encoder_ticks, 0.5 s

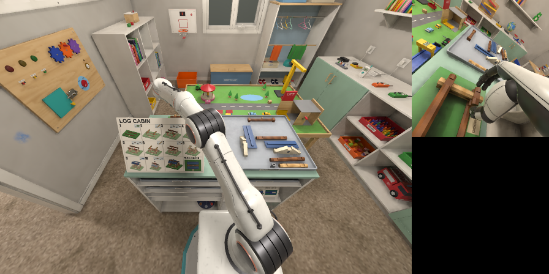R joints -32 51 53 -72 125 88, 665 240 85, 1 -1 -100, -15 -99 0, 63, tips 22 24 177, 34 109 178, 9 109 178, -14 57 92, -30 56 83. Torso joints 427. Base. Head 0 48. Camera 21 158 692, 67 0 -74, 0 -100 0
1684,2629,2652,1228,3471,3047,63,22,24,177,34,109,178,9,109,178,-14,57,92,-30,56,83,427,0,0,2048,2049,2593

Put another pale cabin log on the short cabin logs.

1685,2619,2632,1198,3514,3005,64,22,24,177,34,109,178,9,109,178,-14,57,93,-30,56,85,427,0,0,2048,2047,2593
